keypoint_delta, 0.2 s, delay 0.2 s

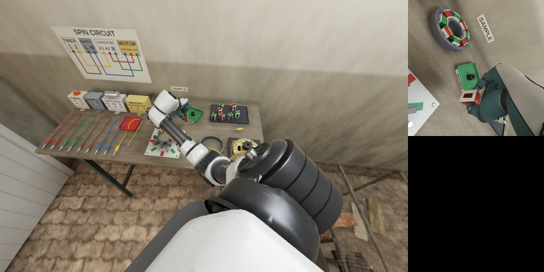R -102 581 582, 34 94 3, -9 0 100, 11, tips 15 30 124, 16 65 125, 7 45 63, -10 43 56, -22 41 51. Base. Head -49 52. Camera 685, 0 79 61, 100 0 0

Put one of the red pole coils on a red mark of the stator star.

R396495463498500501504500480t501512497i502487496m500500500r500500500l501499501 B500500500
